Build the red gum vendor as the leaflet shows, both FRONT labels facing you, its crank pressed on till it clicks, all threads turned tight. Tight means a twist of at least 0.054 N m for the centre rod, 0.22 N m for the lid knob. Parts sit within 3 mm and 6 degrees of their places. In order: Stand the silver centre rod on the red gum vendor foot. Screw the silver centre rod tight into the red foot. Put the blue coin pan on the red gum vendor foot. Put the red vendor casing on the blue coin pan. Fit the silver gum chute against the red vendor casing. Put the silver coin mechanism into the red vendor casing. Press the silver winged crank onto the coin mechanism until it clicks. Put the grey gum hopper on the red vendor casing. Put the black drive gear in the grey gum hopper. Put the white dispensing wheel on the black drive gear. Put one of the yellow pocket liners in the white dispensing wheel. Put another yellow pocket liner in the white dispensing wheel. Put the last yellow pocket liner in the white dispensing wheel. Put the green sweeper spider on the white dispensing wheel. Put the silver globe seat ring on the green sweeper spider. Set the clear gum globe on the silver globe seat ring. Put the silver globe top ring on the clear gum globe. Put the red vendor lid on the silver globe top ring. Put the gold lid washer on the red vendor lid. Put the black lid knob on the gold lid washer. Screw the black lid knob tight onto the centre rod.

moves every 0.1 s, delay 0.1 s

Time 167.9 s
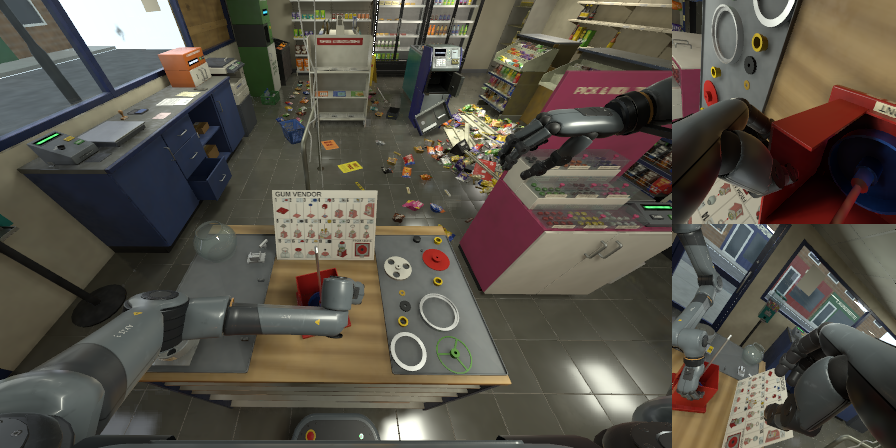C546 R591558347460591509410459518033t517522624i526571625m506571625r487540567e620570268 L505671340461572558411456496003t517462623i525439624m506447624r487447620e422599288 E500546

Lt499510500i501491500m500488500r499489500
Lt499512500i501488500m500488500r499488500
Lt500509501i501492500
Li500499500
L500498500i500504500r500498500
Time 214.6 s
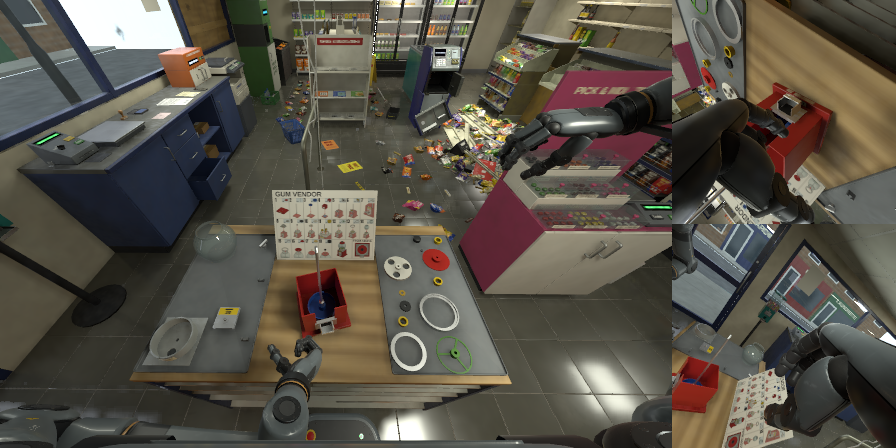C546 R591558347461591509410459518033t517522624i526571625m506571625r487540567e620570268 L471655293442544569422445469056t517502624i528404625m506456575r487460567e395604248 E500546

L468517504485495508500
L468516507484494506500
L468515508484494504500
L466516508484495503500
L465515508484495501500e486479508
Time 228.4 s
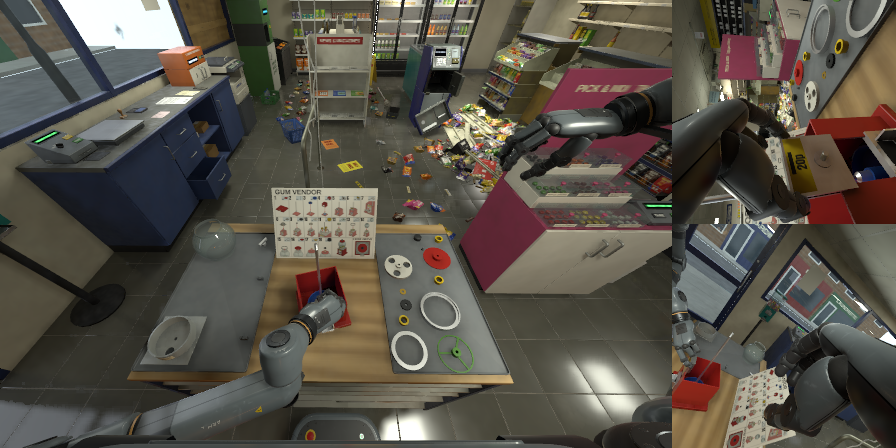C546 R591559347461591509410460518033t517522624i526571625m506571625r487540567e620569268 L493648320483567572406511468043t517494624i527413625m506455563r486457557e400608239 E500546

R500522500e500521500 L500521500e500521499
R500516500e500518501 L500516499e499519501
R500507499 L500508499e499511501
hold
hold
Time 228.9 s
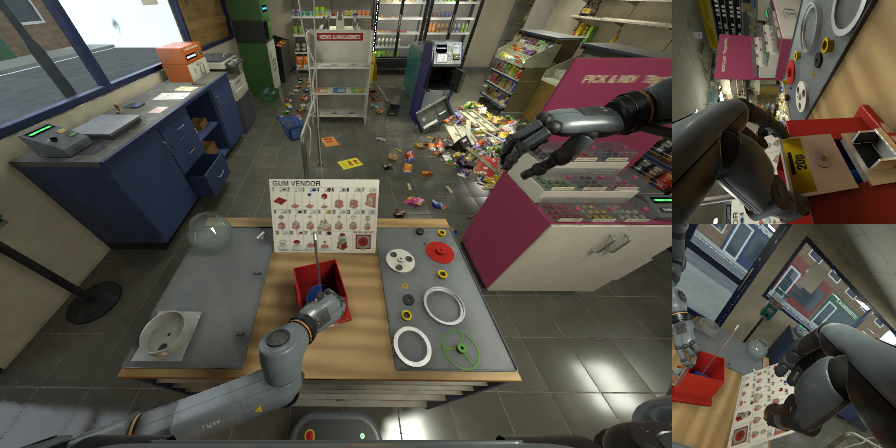C546 R591558347460591509410459518033t517522624i526571625m506571625r487540567e620570268 L493647320483567572406511467043t516494624i527413625m506455563r486457557e399609239 E500546

R499501500 Lt507462493
hold
Lt507464494i497536493
Lt506472497i497528496r500500499
Lt506481499i498520498
Lt506487500i498514499
Lt506491500i498510500
Lt505493500i498508500
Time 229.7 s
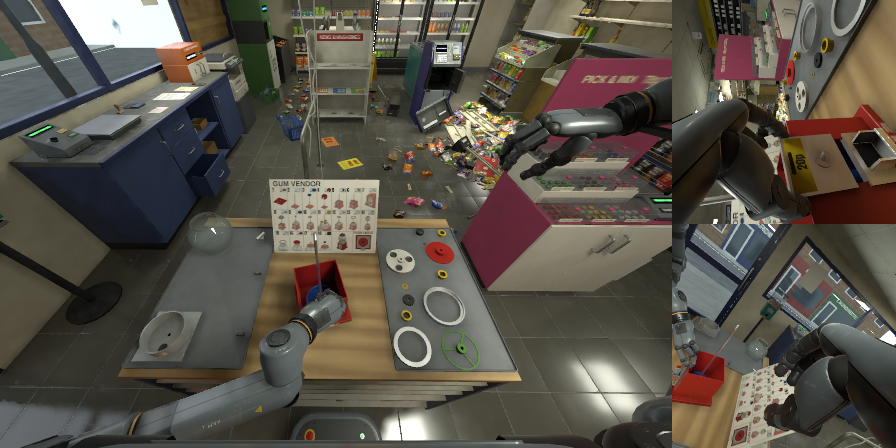C546 R591558347460591509410459518033t517522624i526571625m506571625r487540567e619570268 L493648320483567572406510468044t517495624i527413625m506455563r486457556e399609239 E500546

Lt504495500i499506500m500500501r500500501
Lt503496500i499505500m500501502r500501502
Lt502497500i499504500m500501503r500501503
Lt502498500i499504500m500501504r500501504
Li499503500m500500504r500501504
Lt502499500m500500503
Lt501499500i500501500m500500499r500500499
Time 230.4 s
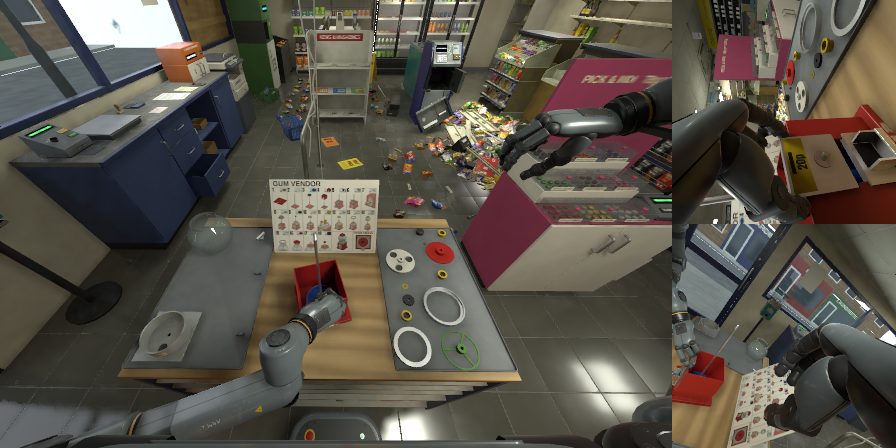C546 R591558347460591509410459518033t517522624i526571625m506571625r487540567e620570268 L493648320483567572406510468045t516495623i527412625m506456568r487459561e399609239 E500546

Lt501500500i500499500m500500497r500499497
Lt500501500
Lt500503500i500497500m500500499
L500501500t500504500i500496500
Lt501506500i501494500r500500501
Lt501509500i501492500m500500504r500501504
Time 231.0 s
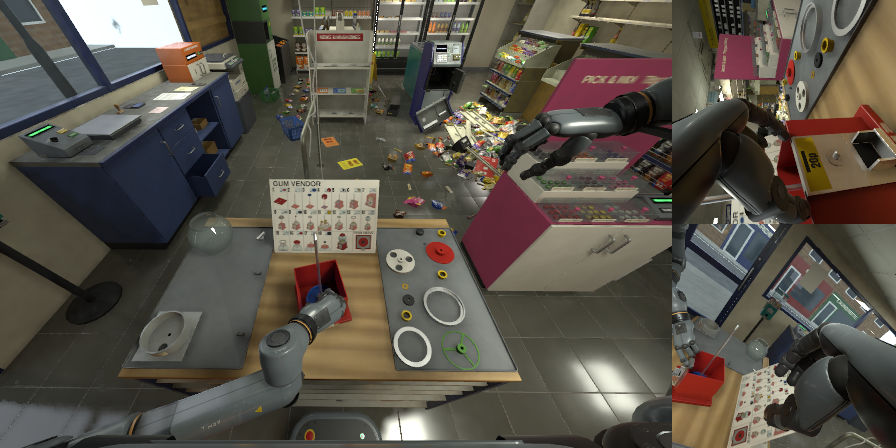C546 R591558347461591509410459518033t517522624i526571625m506571625r487540567e620570268 L493648320483567572406511467048t515497623i528410625m506456566r487458558e400609239 E500546

Lt502509500i501492500m500500506r500501505
Lt503508500m500500506r500501505
Lm500500505r500501504
L500498498t503498500i500501500r500501503
L500495496t502491501i499508501m500500501r500500501
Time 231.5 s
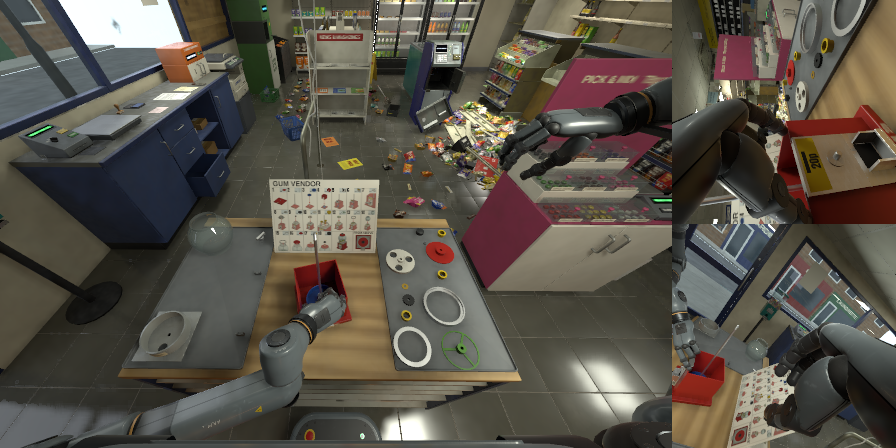C546 R591558347460591509410459518033t517522624i526571625m506571625r487540567e619570268 L493647320483567572406510468060t515505624i528401625m506456573r487459565e399609239 E500546

L502489490t502483502i499516502m500500497r500500497
L503483485t501481501i499518501r500500497
L505479480t500506499i501495499m500500502r500500502
L506478476
L505482479r500500503
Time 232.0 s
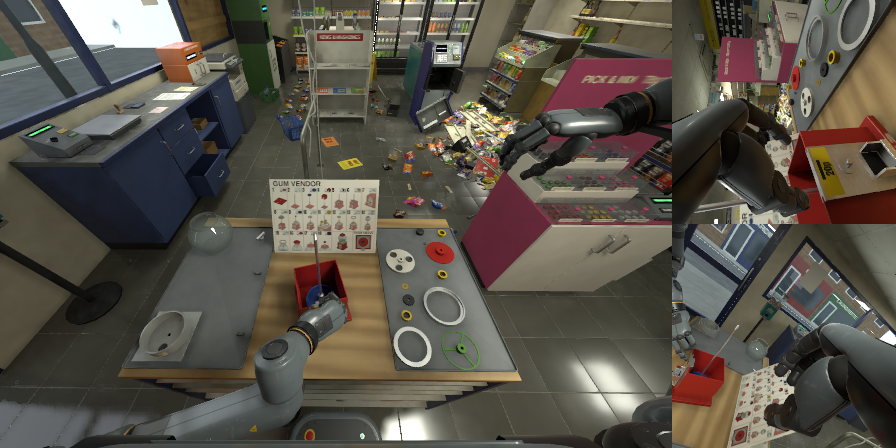C546 R591558347460591509410459518033t517522624i526571625m506571625r487540567e620570268 L494640312483567572406511468043t517493625i527412626m506456573r487460565e399608236 E500546

L503488486
L502494493
hold
hold
hold
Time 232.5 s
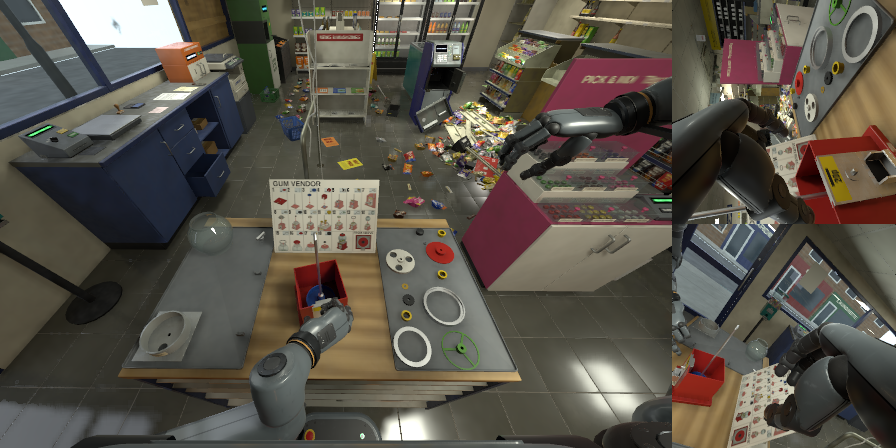C546 R591558347460591509410459518033t517522624i526571625m506571625r487540567e620570268 L496635307483567572406511468057t517503624i528404625m506456575r487460567e399609233 E500546

hold
Lt500501500i500499500m500500502
Lt500504500i500496500m500497518
Lt500507499i501493499m500481538
Lt500508498i501492498m500448545
Lm500445532
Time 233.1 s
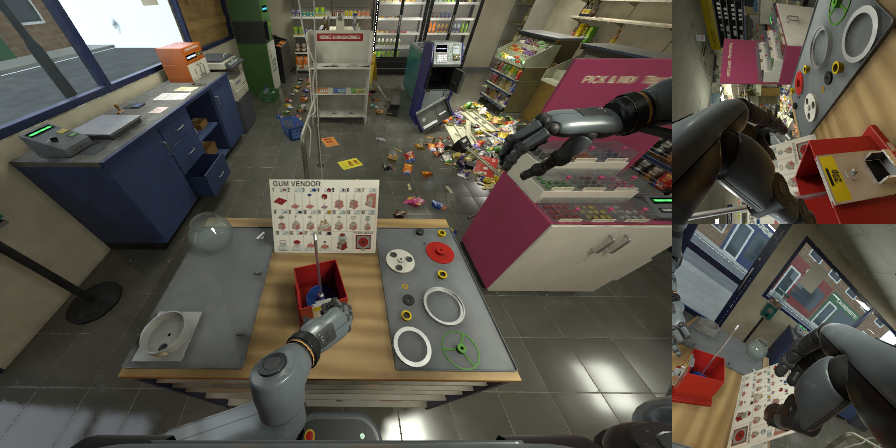C546 R591558347461591509410459518033t517522624i526571625m506571625r487540567e620570268 L496635307483567572406511468069t517508623i529398625m506448604r487460567e399609233 E500546

Lm500461513
Lm500479500
Li500499500
hold
hold
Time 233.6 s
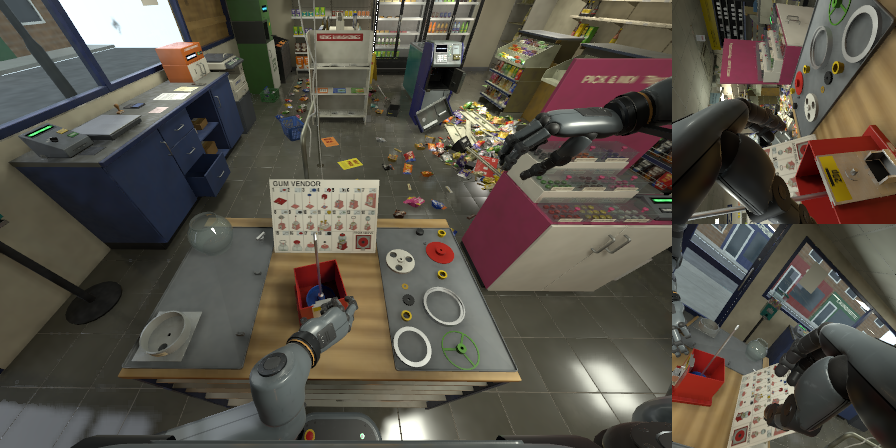C546 R591558347460591509410459518033t517522624i526571625m506571625r487540567e620570268 L496635307483567572406511468096t516512622i529393623m506394625r487460567e399609233 E500546

hold
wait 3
L498501500500499500500
L494503501499497500500t500490502i500503501m500503500
L489505503498493499500t500485502i499508501m500509500
L485507505498489499500t500483501i499511501m500512500
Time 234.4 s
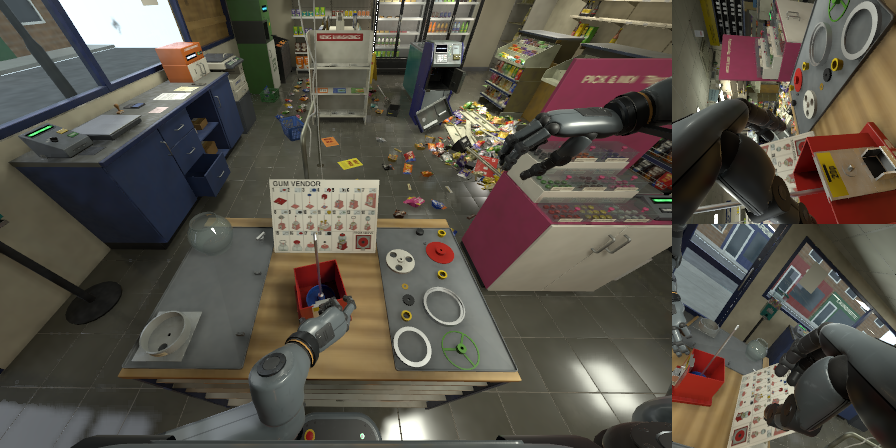C546 R591558347460591509410459518033t517522624i526571625m506571625r487540567e620570268 L494636307480568571407510464096t517508623i529395624m506395624r487460567e399609232 E500546

L480508507497486498500t500487500i499512500m500512500
L477507509497484497500t500488500i499512500m500512500e503502492
L476507511497484497500t500486500i499512500m500512500e504502494
L477506514497484497500t500483500i499513500m500512500
L476504517498483496500t500486500i499512500m500512500
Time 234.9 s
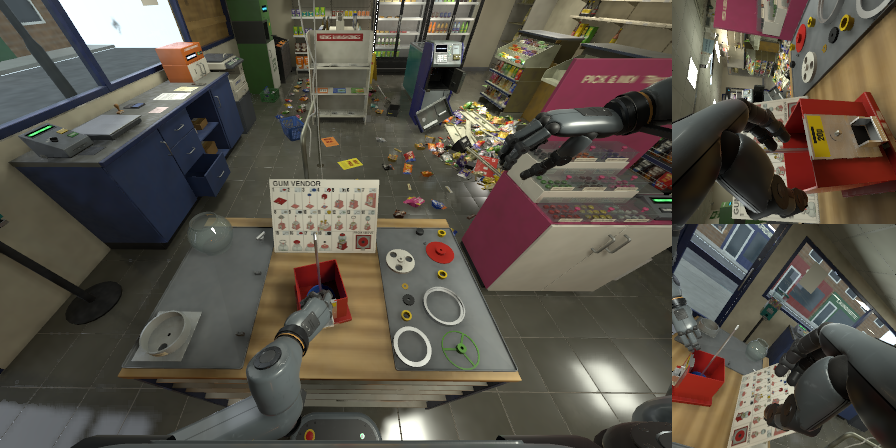C546 R591558347460591509410459518033t517522624i526571625m506571625r487540567e620570268 L482640312466573559421512439054t517485623i527415625m506414624r487460567e401610227 E500546

L477501520499483496500t500491500i499512500m500512500
L477500524499483495500t500499500i499512500m500512500
L477499528499483494500t500499500i500505500m500505500
L477499530499484494500t500499500i500505500m500505500
L477497530500484494500i500501500m500501500
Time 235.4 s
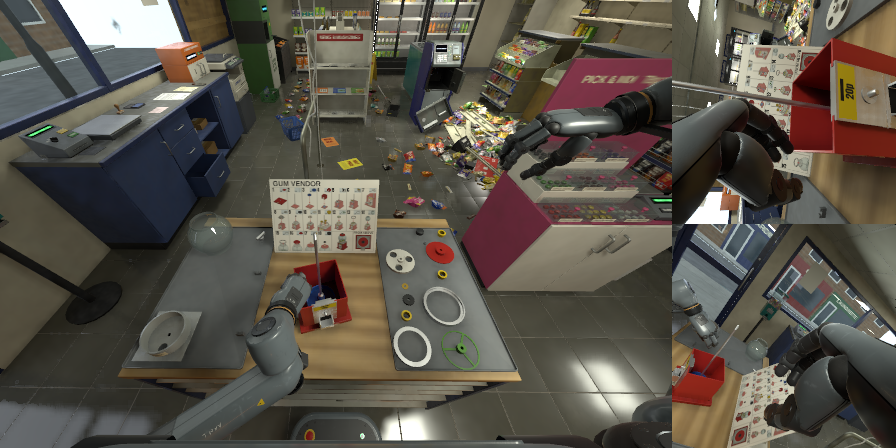C546 R591558347461591509410459518033t517522624i526571625m506571625r487540567e620570268 L468641325457579544446516417029t517475624i526431625m506430625r487460567e406613227 E500546

L477497529501484493500t501490498i500506499m500505499r500500498e511507513
L479496529501484493500t500499500i500501500m500501500r500501500e511506515
L479495529501484492500t501493498i500505499m500505499r500500499e513507516
L478494529501484492500t500504501i500498501m500500501r500500501
L478494528502484492500
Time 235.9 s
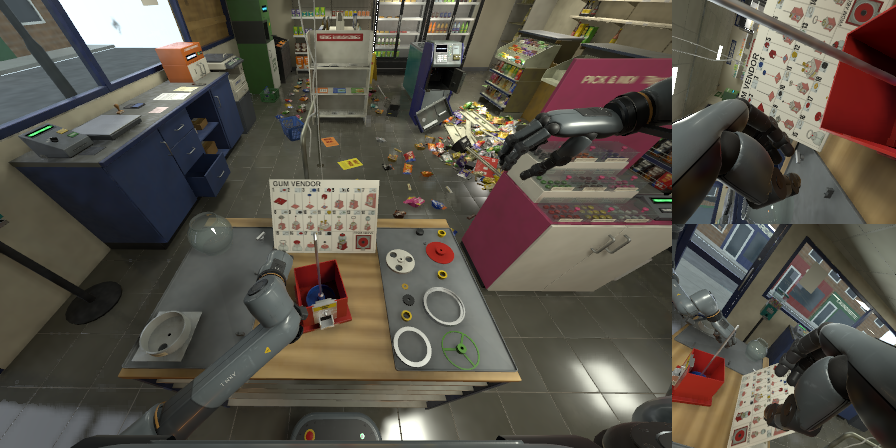C546 R591558347461591509410459518033t517522624i526571625m506571625r487540567e620570268 L456639341457585531477522405018t517469622i525435624m506434624r487460566e413617235 E500546

L480494526502485492500
L481494525502485492500i500499500m500499500
L481494524502485491500
L480493525502485491500
L480493525502485491500
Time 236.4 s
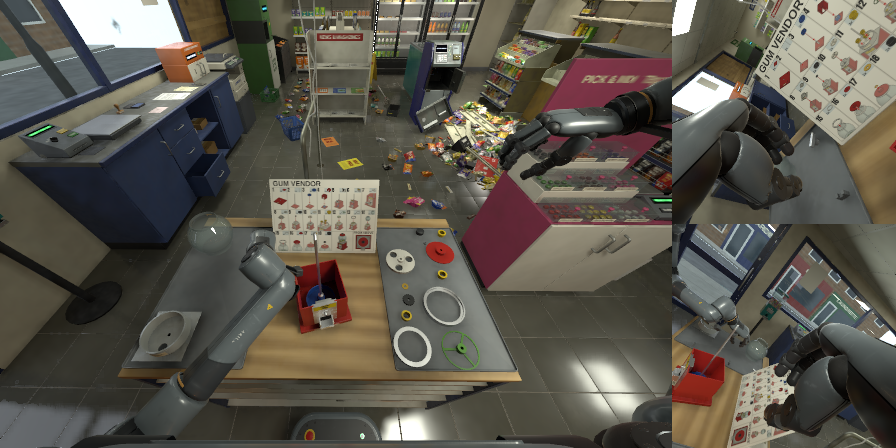C546 R591558347461591509410459518033t517522624i526571625m506571625r487540567e620570268 L445636355465591521509526404024t517473624i525433625m506433625r487460566e421620244 E500546

L481493525502485491500
L482493526502485491500
L483493527502486491500e509495526
L483493528502486490500e508493527
L483493531502485490500e510492530
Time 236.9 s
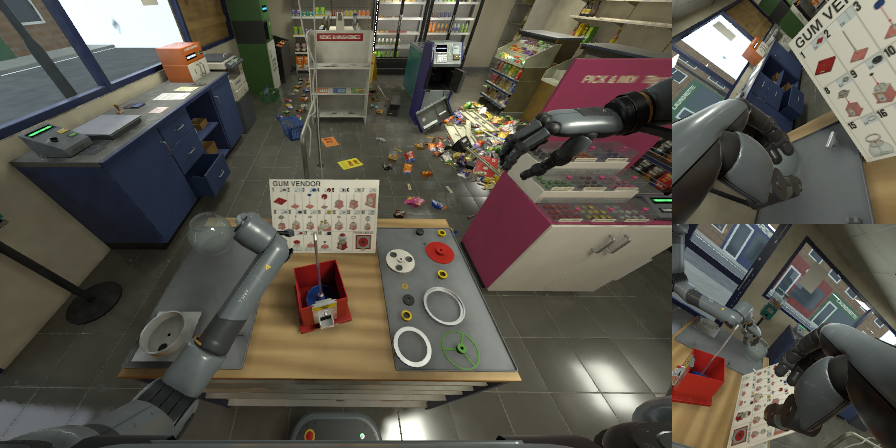C546 R591558347461591509410459518033t517522624i526571625m506571625r487540567e620570268 L435633369477596516541524412024t517473624i525433625m506433625r487460567e428620257 E500546

L484494534503486490500
L484494535503486490500
L485494535502486490500
L486494536502486490500
L486494535502487490500
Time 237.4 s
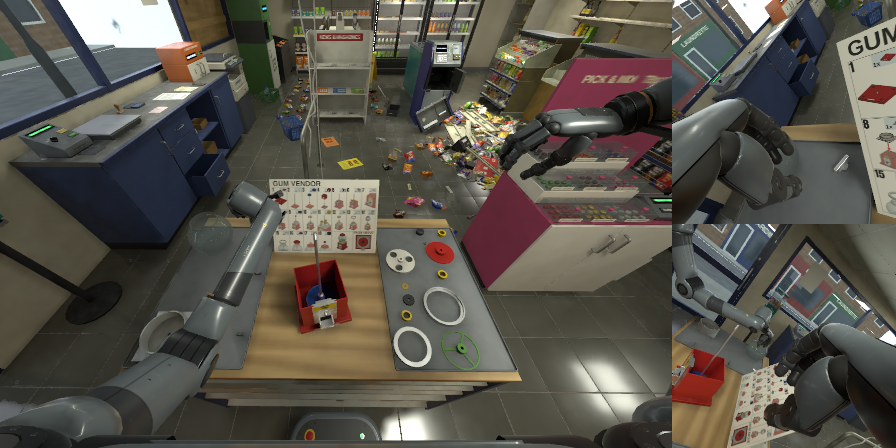C546 R591558347461591509410459518033t517522624i526571625m506571625r487540567e620570268 L427629388493599514567516428024t517473624i525433625m506433625r487460567e434613276 E500546

L486494535502487490500
L486494535502487491500
L488495531502488492500
L490495526502490493500
L493496517502493495500
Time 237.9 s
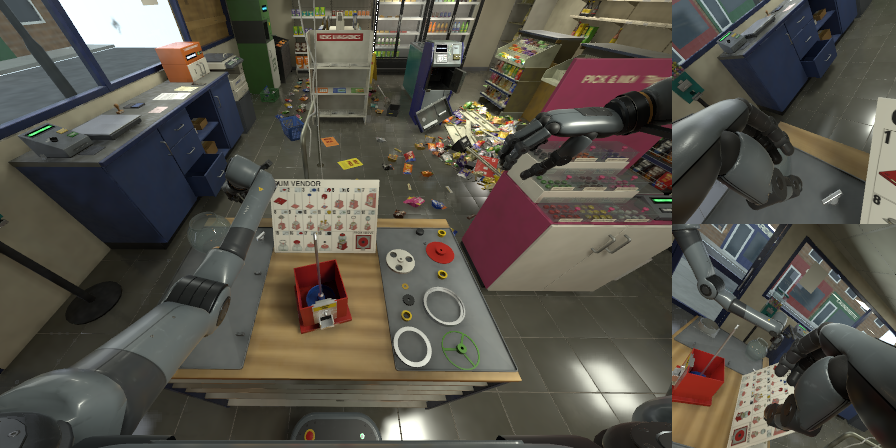C546 R591558347461591509410460518033t517522624i526571625m506571625r487540567e620570268 L421627407507598516584503447024t517473624i525433625m506433625r487460567e438597294 E500546

L495497509501496497500
L497499504
hold
hold
hold
R500501500 L500501500
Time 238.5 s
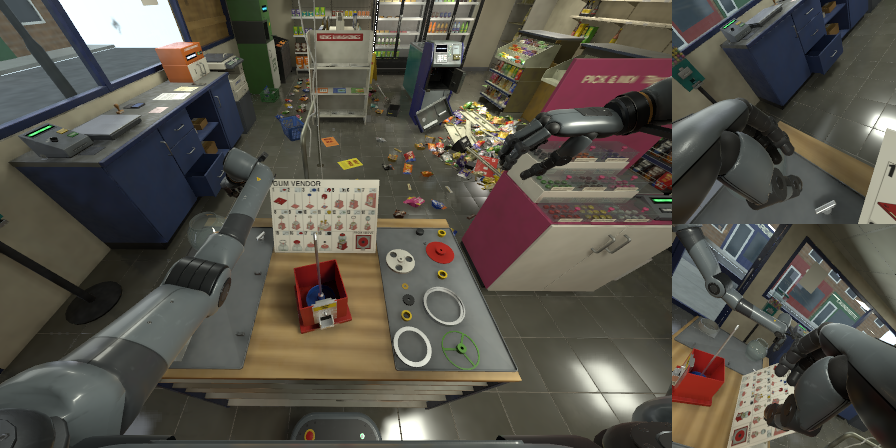C546 R591558347461591509410459518033t517522624i526571625m506571625r487540567e620570268 L419626411510598518587500451024t517473624i525433625m506433625r487460567e439590300 E500546

R500505500e500505500 L500506500e498507499
R500512500e500512500 L500512499e498514499
R500517500e500518500 L500517499e499519499
R500522500e500521500 L500521501e500521500
R500526500e500524499 L500526501e501523499
